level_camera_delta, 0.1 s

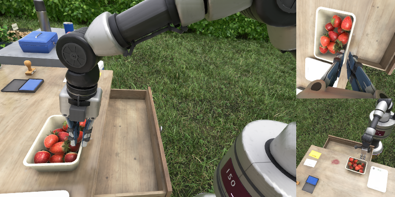R -152 370 294, -16 99 -1, 98 16 10, 15. Camera 626, 7 59 80, 99 -11 0

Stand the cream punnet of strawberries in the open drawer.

R497523500
